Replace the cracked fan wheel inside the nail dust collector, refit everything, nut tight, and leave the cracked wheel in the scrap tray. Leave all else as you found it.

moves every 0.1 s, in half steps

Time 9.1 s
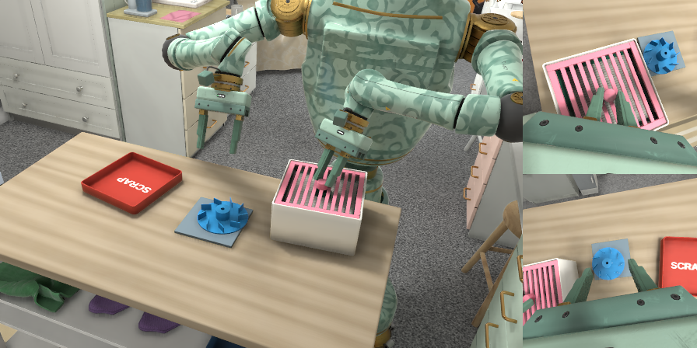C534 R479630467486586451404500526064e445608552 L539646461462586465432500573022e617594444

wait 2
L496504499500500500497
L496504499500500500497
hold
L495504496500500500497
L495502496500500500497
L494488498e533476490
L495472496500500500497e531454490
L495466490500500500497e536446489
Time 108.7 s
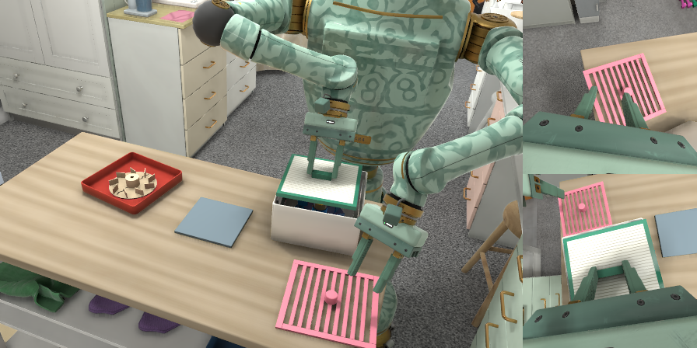C534 R538641460486586450403500526044e472572497 L550654395463586465431500572045e630588442

R498520495505498504500
R498522493505500504500 L497504497500502500500
R500518494506500502500
R501510490 L497504497500500500500
R503506486 L494506498
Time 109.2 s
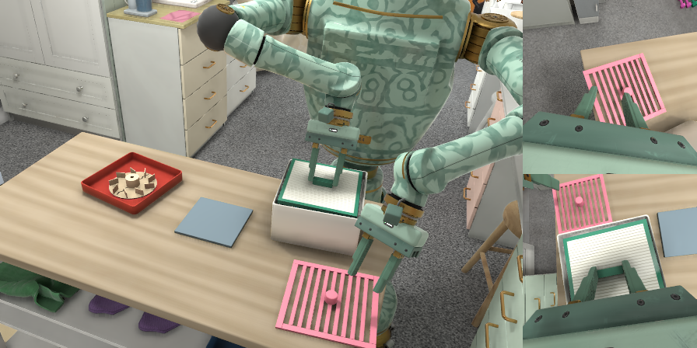C534 R539644458485587454403496525044e475574495 L550654395462586465431500573045e630588442

R502506488498500499500 L483516505
R500508494496500499500 L471528511
R498510495493498495500e534492480 L456540517
R496512499493498495500e532488481 L450548521
R493510502e532484481 L459550513
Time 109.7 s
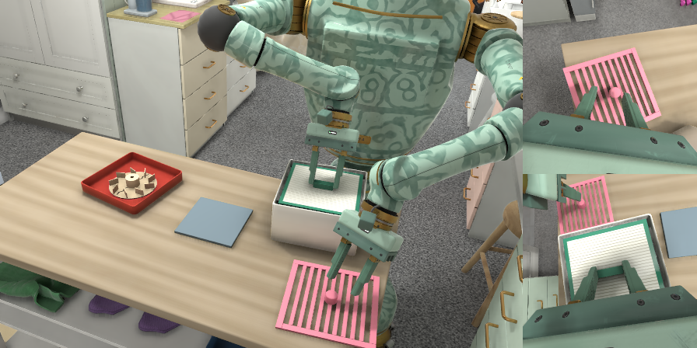C534 R539646458486586450403499525044e475574495 L541663401462586465432500573045e623592443

R492508506499500497500e536482481 L473546503
R492514504 L485540495
R496520499 L490534492
R497524497502498501500 L492522493
R497522497 L493510495500500500474
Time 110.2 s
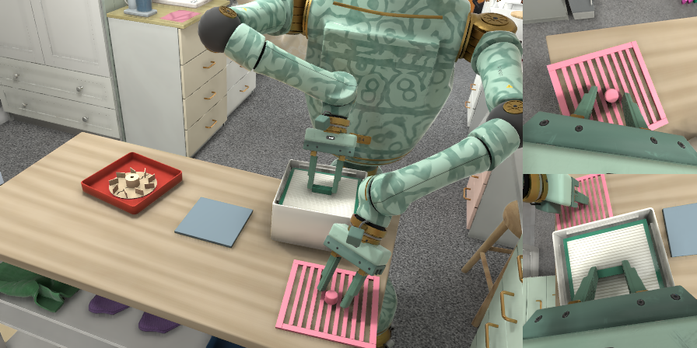C534 R539650459487586450403500525044e475575494 L538670401462586465431500573044e617598445

R497518497
R497516497
hold
hold
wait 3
R496502501500500500500
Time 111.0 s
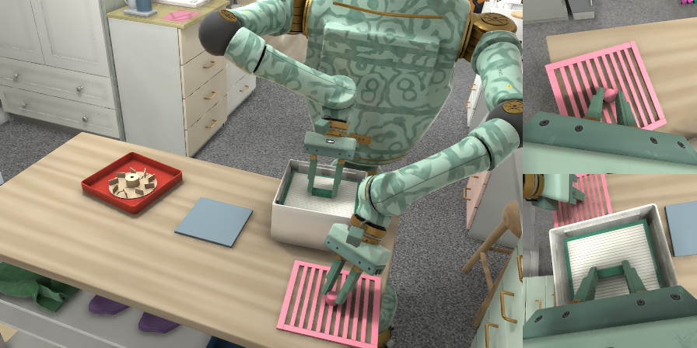C534 R539652459487586450403500525044e475577494 L538670401462586465431500573022e617598445

hold
hold
hold
R498504499500498500521
L497504497
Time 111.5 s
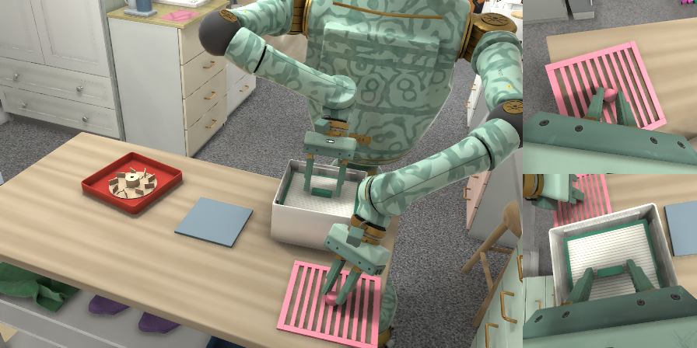C534 R539652459487586450403500525065e475576494 L538670400462586465431500573022e617598445

hold
hold
R495502496
hold
hold
R495488496 L498488495
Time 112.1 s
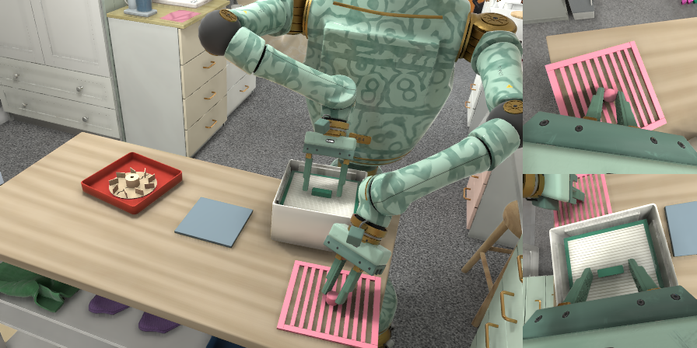C534 R539652459487586450403500525065e475576494 L538670401462586465431500573022e617598445

R493472495 L497468497
R480462497 L495442496
R461460501500502500500 L494424498
R434464502 L496412505
R410474503502500501500 L495410513
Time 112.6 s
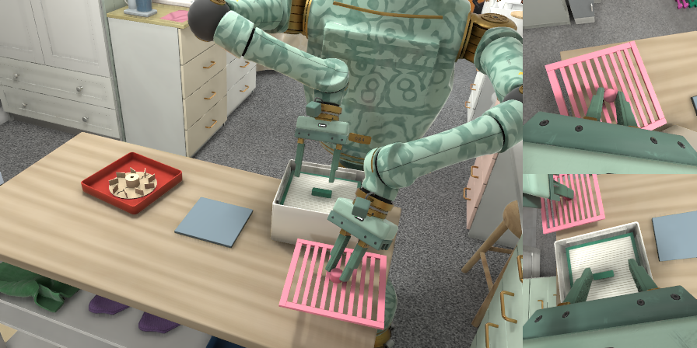C534 R532641459487585450403500525065e467570501 L539653401462585464431500573022e621588443

R398484503 L495424532
R396492502 L497444552
R396496502e459482556 L498468573
R396496502e468484555 L499488589
R398496503e473488554 L498504597
